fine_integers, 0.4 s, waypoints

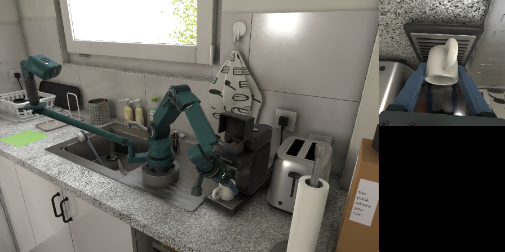R 208 202 63, -35 54 -76, -84 -54 0, 55. Camera 908 -76 569, -91 19 -36, 21 98 0
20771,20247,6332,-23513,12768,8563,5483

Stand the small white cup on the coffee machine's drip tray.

21075,19777,6735,-23512,12764,8564,7583
